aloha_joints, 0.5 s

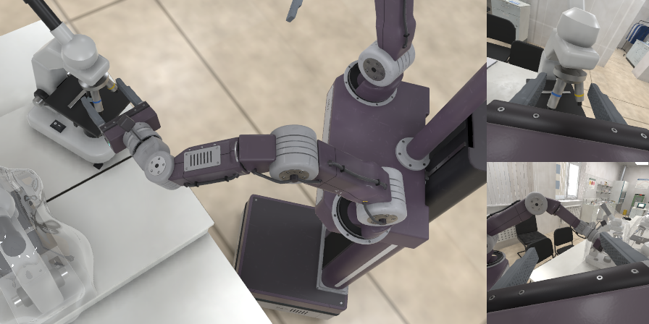R joints 36 18 99 71 111 39, 388 -141 479, 13 99 -11, 95 -10 31, 110. L joints 9 48 76 96 52 65, 692 74 308, 66 -69 -28, -70 -71 10, 74. Torso joints 765. Camera 474 710 1392, -9 -45 -89, -97 -15 17
[0.149, 0.844, 1.326, 1.675, 0.909, 1.132, 0.67, 0.626, 0.316, 1.733, 1.232, 1.946, 0.687, 1.00, 0.765]

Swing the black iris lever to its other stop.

[0.241, 1.006, 1.233, 1.506, 0.978, 0.953, 1.00, 0.626, 0.316, 1.733, 1.232, 1.945, 0.688, 1.00, 0.765]
